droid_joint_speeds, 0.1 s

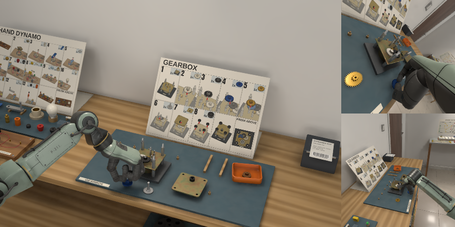R joints 31 -3 112 -30 -82 32, 413 -309 892, -15 -10 -98, 37 -93 3, 0, tips 22 43 129, 25 67 131, 8 53 79, -13 49 71. Torso joints 735. Camera -777 -712 1944, 83 19 -53, 25 -97 4

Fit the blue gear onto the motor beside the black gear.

[0.00, 0.02, 0.08, 0.01, -0.09, -0.05, 1.00, 0.000, 0.000, 0.000, 0.000, 0.000, 0.000, 0.000, 0.000, 0.000, 0.000, 0.002, -0.010, 0.000]
